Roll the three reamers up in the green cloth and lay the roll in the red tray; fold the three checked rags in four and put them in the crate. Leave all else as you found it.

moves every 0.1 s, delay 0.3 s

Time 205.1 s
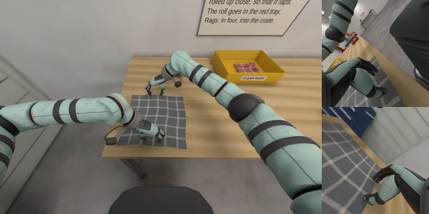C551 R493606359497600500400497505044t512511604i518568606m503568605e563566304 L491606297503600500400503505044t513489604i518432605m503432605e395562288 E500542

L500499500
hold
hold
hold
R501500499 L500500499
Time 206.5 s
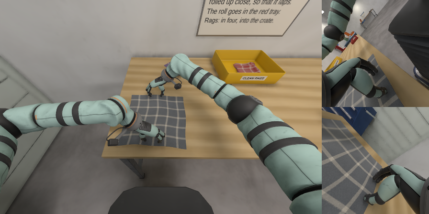C551 R493609359497600500400497505044t512511604i518568606m503568605e562568303 L490610298502600500400502505044t513489604i518432605m503432605e395564288 E500542

R500500499
hold
hold
hold
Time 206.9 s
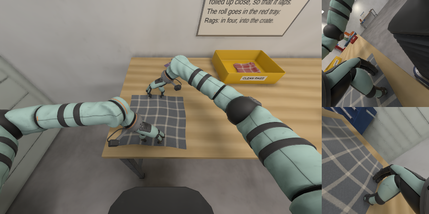C551 R493611359497600500400497505044t512511604i518568606m503568605e562569303 L490611298502600500400502505044t513489604i518432605m503432605e395565288 E500542

Rt500506500i500495500m500495500 Lt500494500i500505500m500505500
hold
Ri500495500m500495500 Li500505500m500505500
Rt500504500i500494500m500495500 Lt500495500i500505500m500505500
Rt500504500i500494500m500495500 Lm500505500
Rt500504500i500494500m500494500 Lt500496500i500504500m500505500
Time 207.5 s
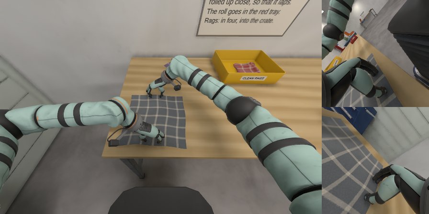C551 R493611359497600500400497505040t512513604i518565606m503565606e562569303 L490611298502600500400502505041t513488604i518435605m503434605e395565288 E500542

Rt500504500i500494500m500494500 Lt500496500i500504500m500505500
Rt500504500i500494500m500494500 Lt500496500i500504500m500505500
Rt500504500i500494500m500494500 Lt500495500i500504500m500505500
Rt500505500i500494500m500494500 Li500504500m500505500
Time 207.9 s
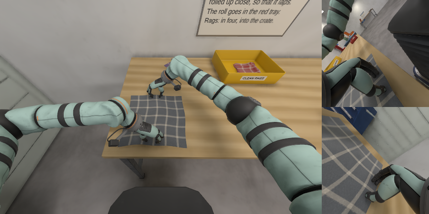C551 R493611359497600500400497505027t512518604i518557606m503558606e562569303 L490611298502600500400502505031t512484604i518441605m504441605e395565288 E500542

Rt500505500i500494500m500494500 Lt500495500i500504500m500505500
Rt500505500i500493500m500494500 Lt500495500i500505500m500505500
Rt500506500i500493500m500494500 Lt500495500i500505500m500505500
Rt500506499i500492498m500494499 Lt500494500i500505500m500505500
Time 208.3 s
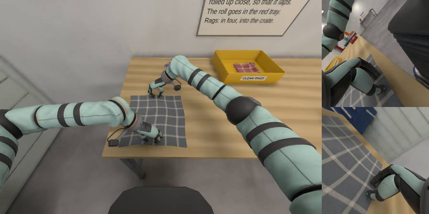C551 R493611359497600500400497505016t512522605i518550606m503551606e562569303 L490611298502600500400502505022t512482604i518446605m504447605e395565288 E500542

Rt500506500i500493498m500494500 Lt501494500i500505500m500505500
Rt500506500m500494500 Lt501494500i500505500m500506500
Rt500506500m500495499 Lt501494500i500506500m500506500
Rt500508499 Lt500493499i500506499m500506499
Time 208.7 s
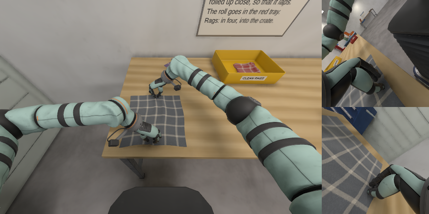C551 R493611359497600500400497505005t512527605i518544606m503545606e562569303 L490611298502600500400502505014t512478605i518451605m504453605e395565288 E500542

Rt500509499 Lt500493499i500506498
Rt501509499 Lt501492498i499505498
R501499499t501509499 Lt502482494i498510496m501506497
Rt502514495i499492497m501495498 L500501499t504473488i498516492m501509494
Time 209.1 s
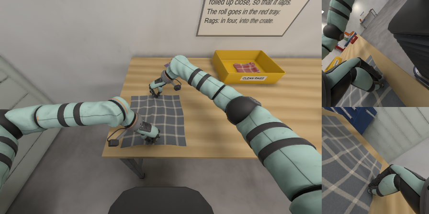C551 R492611359497600500400497505000t512530606i518539604m503541606e562569303 L490611298502600500400502505004t512474605i518456606m503458606e395565288 E500542

Rt503526489i497484492m501492496 Lt504472487i498518491m501510494
Rt504532484i496479489m501490494 Lt504472486
Ri496480489
Lt504472487
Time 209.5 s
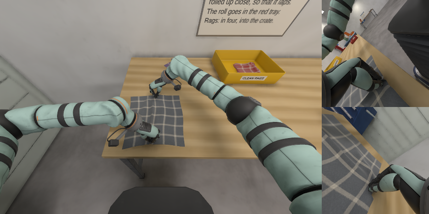C551 R493611359497600500400497505000t512535606i518541605m503538605e562569303 L490611298502600500400502505000t512471604i517459605m504461605e395565288 E500542

Li497518490m501510495
hold
Lt504472487
hold
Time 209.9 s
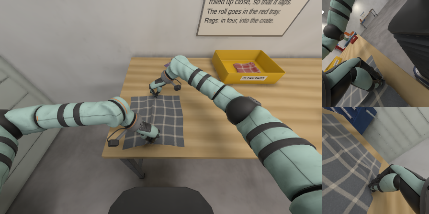C551 R493611359497600500400497505000t511539604i518538604m504537605e562569303 L490611298503600500400503505000t512469604i518460605m503461605e395565288 E500542

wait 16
R501494499 L500496499
R501489499 L500491499
R500487498 L501488499
R500487498 L501487498
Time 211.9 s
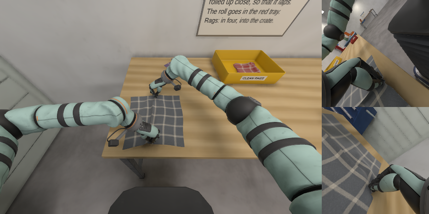C551 R493611359497600500400497505000t511539604i518538604m504537605e562569303 L490610298502600500400502505000t512469604i518459605m504461606e395565288 E500542

R501487498 L500488498
R501488499 L500489499500501500500
R501492499t501498500i500504501m499504500 L501492500
Rt500497500i501504502m499505501
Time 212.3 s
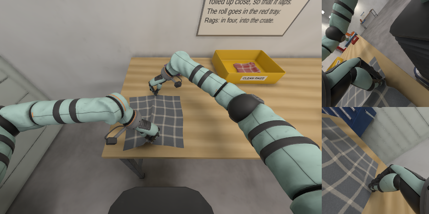C551 R493606359497600500400497505000t511539604i518538604m504537605e563567304 L490606297503600500400503505000t512469604i518459605m504461606e395562288 E500542

Ri501503501m499505501
Rt500499499i500499500m499503501
hold
Ri500499500
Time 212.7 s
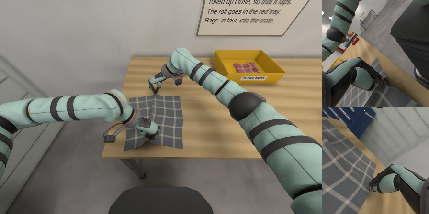C551 R493603359497600500400497505000t512538604i519543606m504540605e563565304 L490604298503600500400503506000t512469604i518459605m504461606e395560289 E500542

Rt500502499i500498499m499500500
hold
Rm500499500
Rm501500500
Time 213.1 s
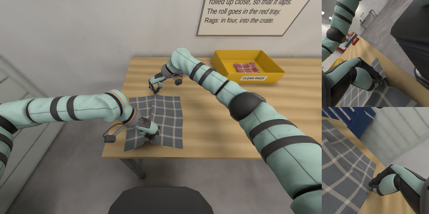C551 R493603359497600500400497505000t512537604i519543606m503542605e563565304 L490604298503600500400503506000t512469604i518459605m504461606e395560289 E500542

Rm501500500
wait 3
Ri501501501m500499500
hold
Rt500502499
hold
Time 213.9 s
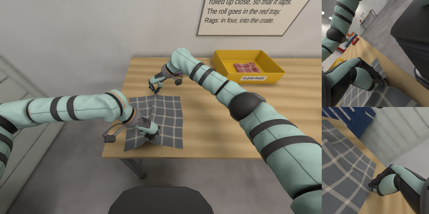C551 R493603359497600500400497505000t511536604i519540605m503542605e563565304 L490604298503600500400503505000t512469604i518459605m504461606e395560289 E500542

hold
R500499498t500502499i499499500m500499499
R499500498t500494501i500505502m499507501
R498500498501499499500t499480502i500518502m500519501
R498500498t499474501i501524501m500525501
R499500498t500478500i501522499m501518499
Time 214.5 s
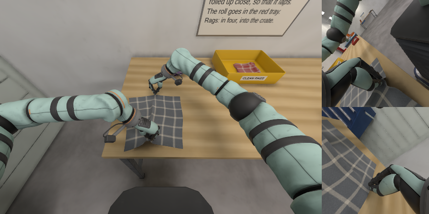C551 R493604359497600500400497505000t511537603i520542606m503541606e563565304 L490604298503600500400503505000t512469604i518459605m504461606e395560289 E500542

R499500498t501488499i499514498m501511499
R499500498500499500500i498507498
R499500498
R498500498i499500499
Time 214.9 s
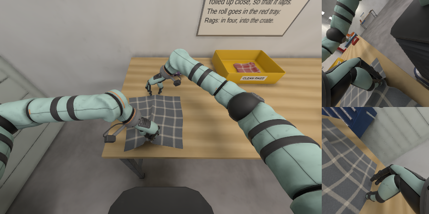C551 R492604359498600501400498504037t511514605i521563608m502564606e562565304 L490604298503600500400503505000t512469604i518459605m504461606e395560289 E500542

R498500498t501500500
R499500498500499499500i499500500
R499500498i499500500
R499500497
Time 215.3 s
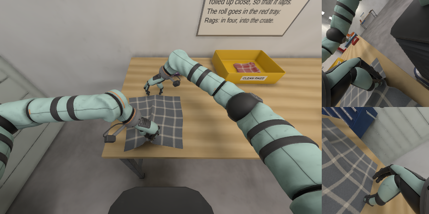C551 R491605358498600500400498503047t511510604i519569606m503569606e561566304 L490604298503600500400503505000t512469604i518459605m504461606e395560289 E500542

R499500498
R499500498
R499500498500499500500
hold
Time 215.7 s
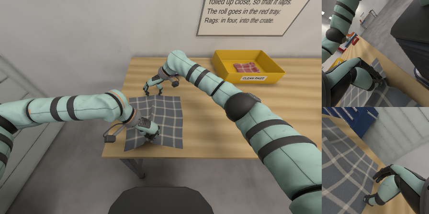C551 R490606358499600500400499502047t512510604i518569605m503569606e560566304 L490604298503600500400503505000t512469604i518459605m504461606e395560289 E500542

hold
R500500498
R500502498
R501504499
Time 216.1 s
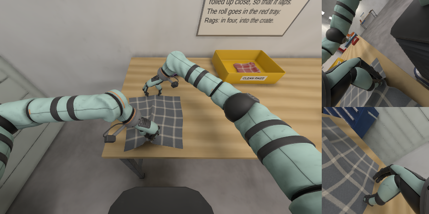C551 R489607358499600500400499502047t512510604i518569605m503569606e559566304 L490604298503600500400503505000t512469604i518459605m504461606e395560289 E500542

R501505499
R501505498
R501505498
R500503499
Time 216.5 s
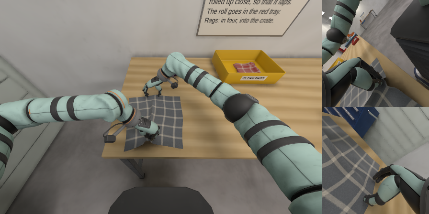C551 R489608358499600500400499502047t512510604i518569605m503569606e559567304 L490604298503600500400503506000t512469604i518459605m504461606e395560289 E500542

R500502499
hold
Rm500501500
hold
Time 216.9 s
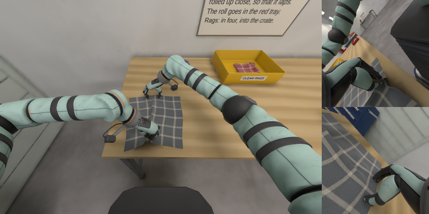C551 R489611358499600500400499502047t512510604i518569605m503568606e559568303 L490604298503600500400503505000t512469604i518459605m504461606e395560289 E500542

hold
Rt500506500i500495500m500495500
hold
Ri500495500
Rt500504500i500495500m500495500
Rt500504500i500495500m500495500
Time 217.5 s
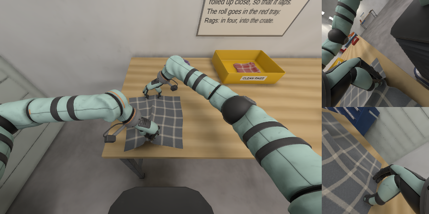C551 R489611358499600500400499502042t512512604i518567605m503566605e558568303 L490604298503600500400503505000t512469604i518459605m504461606e395560289 E500542

Ri500495500m500495500
Rt500504500i500494500m500495500
Ri500494500m500495500
Rt500504500i500494500m500495500
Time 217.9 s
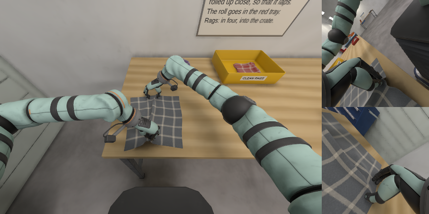C551 R489611358499600500400499502034t512516604i518562605m503561605e558568303 L490604298503600500400503506000t512469604i518459605m504461606e395560289 E500542

Rt500504500i500494500m500495500
Rt500504500i500494499m500495500
R502500499t500504500i500493499m500495500
Rt500504500i500494500m500495500
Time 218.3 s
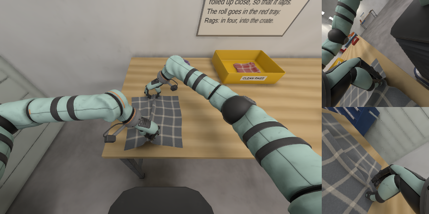C551 R489611358499600500400499502024t512519604i518556606m503555605e558568303 L490604298503600500400503505000t512469604i518459605m504461606e395560289 E500542

Rt500505500m500495500
Rt500505500i500495500m500495500
Rt500505500i500494500m500495500
Rt500505500i500494499m500495500
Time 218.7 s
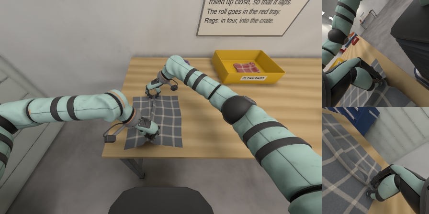C551 R489611358499600500400499502014t512522604i518549605m503549605e558568303 L490604298503600500400503505000t512469604i518459605m504461606e395560289 E500542

Rt500506500i500493498m500495500
Rt500506500i500494498m500495500
Rt500507500m500496500
Rt501513496i499494498m501495498
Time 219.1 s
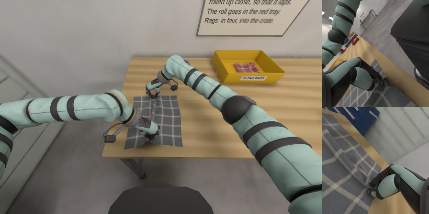C551 R489611358499600500400499502005t512527605i518544606m503543605e559568303 L490604298503600500400503505000t512469604i518459605m504461606e395560289 E500542

Rt503525490i498486494m501491495
Rt504533484i497480490m501488493
hold
hold
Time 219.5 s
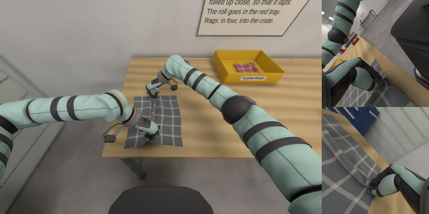C551 R489611358499600500400499501000t512528606i518541605m503541606e558568304 L490604298503600500400503506000t512469604i518459605m504461606e395560289 E500542

hold
hold
hold
R501496499
R501491499 L500499499
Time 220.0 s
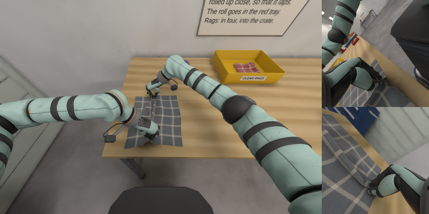C551 R489611358499600500400499502000t512528606i518539605m504540606e558568304 L490604298503600500400503506000t512469604i518459605m504461606e395560289 E500542

R501487498
R501486498
R501487498
R501488498
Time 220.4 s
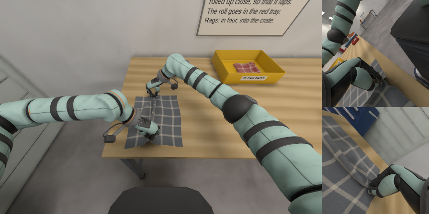C551 R489609358499600500400499502000t512528605i518539605m504540606e559567303 L490604298503600500400503506000t512469604i518459605m504461606e395560289 E500542

R501491499
hold
hold
hold
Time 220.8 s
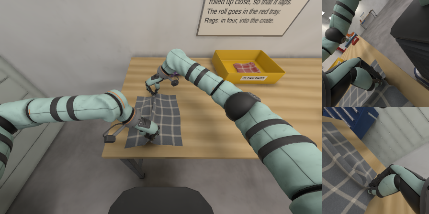C551 R489604358499600500400499502000t512528605i518539605m504540606e560565304 L490604298503600500400503505000t512469604i518459605m504461606e395560289 E500542

R500492499 L501492498500499500500
R500485500 L501486498
R501480501 L500481498500498500500
R500477501500499501500 L499477498500498500500
R499476500 L499477498500498500500
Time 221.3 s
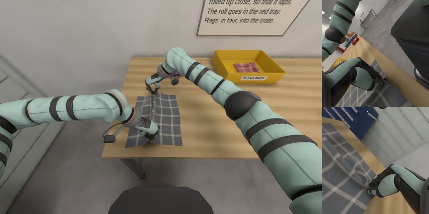C551 R489603358499600500400499502000t512528605i518539605m504540606e560564304 L490603298503600500400503505000t512469604i518459605m504461606e395559289 E500542

R499477501 L499478498500498500500
R498478500500500501500 L499479498500498500500
R497479499 L498480498
R495480499 L495480498
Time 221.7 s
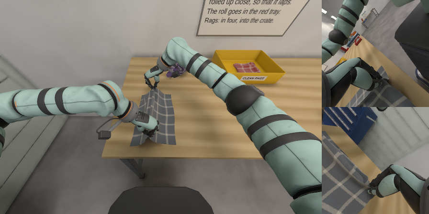C551 R489593359498600500400498501000t512528605i518540605m504540606e559559306 L490594297503600500400503502000t512469604i518459605m504461606e394553289 E500542

R492480499 L492480498
R488480499 L489481498
R485481499 L487482498
R483483499 L484483498
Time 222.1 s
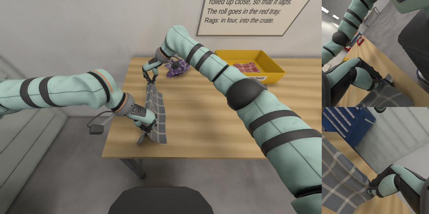C551 R487585359498600500400498501000t512528605i518540605m504540606e557554306 L488585297503600501400503500000t512469604i518459605m504461606e392546289 E500542

R483484499 L483484498
R485487499 L486487498
R489490499 L490491498
R495494499 L495495498
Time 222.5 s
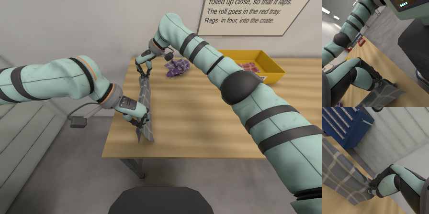C551 R481578359498600500400498501000t512528605i518540605m504540606e550548307 L483578297503600501400503500000t512469604i518459605m504461606e387541284 E500542

hold
hold
hold
hold
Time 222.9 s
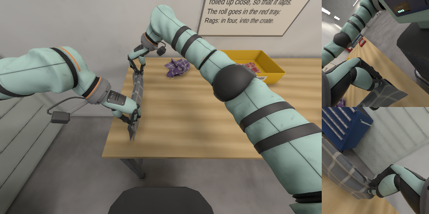C551 R475573359498600500400498501000t512528605i518540605m504540606e544544306 L478573297503600501400503500000t512469604i518459605m504461606e384538280 E500542

hold
hold
hold
hold
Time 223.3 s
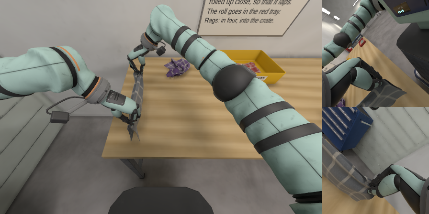C551 R475573359498600500400498501000t512528605i518540605m504540606e544544306 L477573297503600500400503500000t512469604i518459605m504461606e384538280 E500542

hold
hold
hold
hold
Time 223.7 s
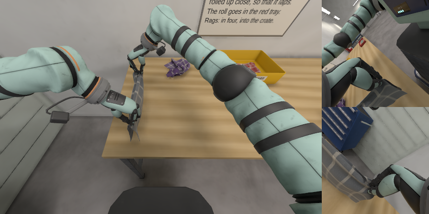C551 R475573359498600500400498501000t512528605i518540605m504540606e544544306 L477573297503600500400503500000t512469604i518459605m504461606e384538280 E500542

hold
hold
hold
hold
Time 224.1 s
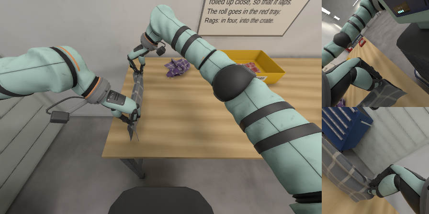C551 R475573359498600500400498501000t512528605i518540605m504540606e544544306 L477573297503600500400503500000t512469604i518459605m504461606e384538280 E500542

hold
hold
R504503499 L504503499
R507507499501499499500 L506508499500499501500
R510510499501499498500e505503500 L509511498500499502500
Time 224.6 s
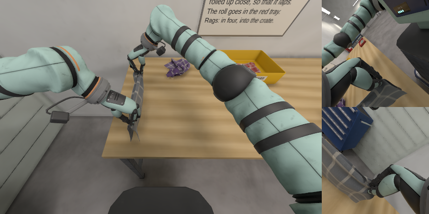C551 R475573359498600500400498501000t512528605i518540605m504540606e544544306 L477573297503600500400503500000t512469604i518459605m504461606e384538280 E500542

R512511499 L512512498500500503500
R514510499500500500500 L514511498500500503500
R516510499500500502500 L515510498500500503500
R516509499500500503500 L516509498500500504500
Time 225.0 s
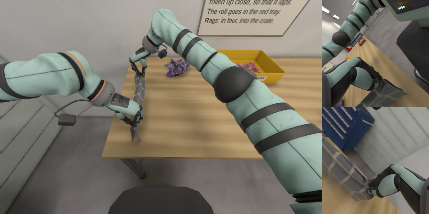C551 R477576359499600501400499500000t512528605i518540605m504540606e546546306 L479577297501600501400501500000t512469604i518459605m504461606e386540282 E500542

R518509499500500504500 L517509498500500504500
R518508499500500504500 L516509498500500504500
R517508499500500503500 L516508498500500504500
R516509499499500504500 L516509498500500504500
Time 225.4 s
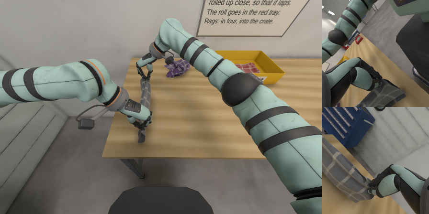C551 R482581359497600501400497500000t512528605i518540605m504540606e553551307 L485582297496600501400496500000t512469604i518459605m504461606e392542289 E500542

R516509499499500505500 L515510498500500504500
R516510499500500504500 L515510498500500505500
R515510499500500504500 L515510498500500505500
R515510499500500505500 L515511498500500505500
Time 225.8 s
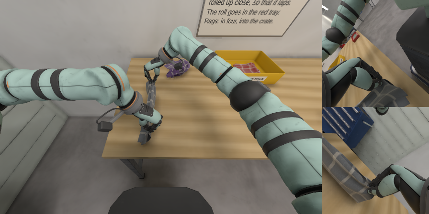C551 R489586359491600500400491500000t512528605i518540605m504540606e561557306 L492586298490599500401490500000t512468604i518459605m504461606e401543295 E500542

R515510499500500505500 L515511498500500505500
R515511499500500505500 L515511498500500505500m501511493
R515511499500500505500 L514511498500499505500
R515511499500500505500 L514511498501500506500
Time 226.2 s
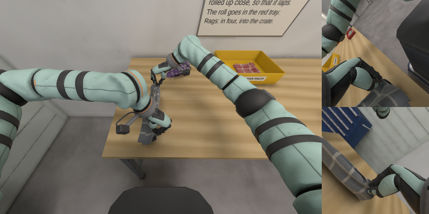C551 R494590359485599500401485500000t512528605i518540605m504540606e568563304 L497590297483599500401483500000t512468604i518459605m504461606e410543300 E500542

R514510499500500506500 L514511498501500507500
R514511499501500506500 L514511498500500507500
R515511499501500506500 L514512498500500507500
R514510499500500506500 L514511498500500506500e525506504
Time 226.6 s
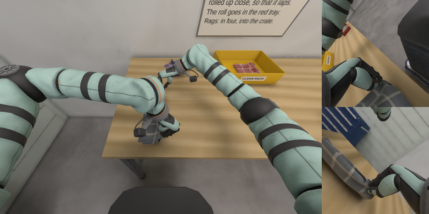C551 R501595359477597500403477500000t512528605i518540605m504540606e573569301 L504596297474597500403474500000t511467604i518461604m502461606e420543304 E500542

R514510499500500506500 L514511498500500506500
R514510499500500506500 L514511498500500506500
R514510498500500505500 L514511498501500505500
R515510498500500505500 L514510498501500505500
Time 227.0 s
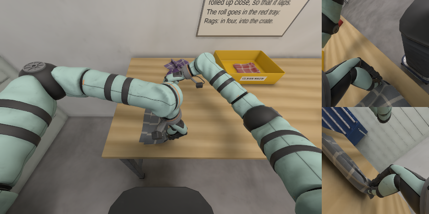C551 R507600359468595500405468500000t512528605i518540605m504540606e577575298 L509601297464593500407464500000t511467604i518461604m502461606e431544306 E500542

R515509499500500505500 L514510498500500505500
R515508499500500504500 L515509499500500504500
R514507499500500503500 L515508499500500503500
R512505499500500502500 L512506498501500502500
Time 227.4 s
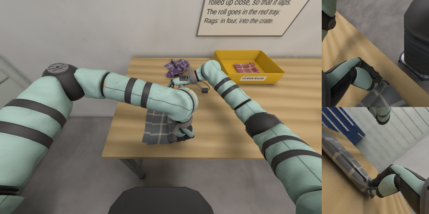C551 R513605359460592500408460500000t512528605i518540605m504540606e580580295 L515606297455590500410455500000t510467604i518461604m502461606e442545307 E500542

R509503499 L508503498501500502500
R504501499 L503501498
L501500498
hold
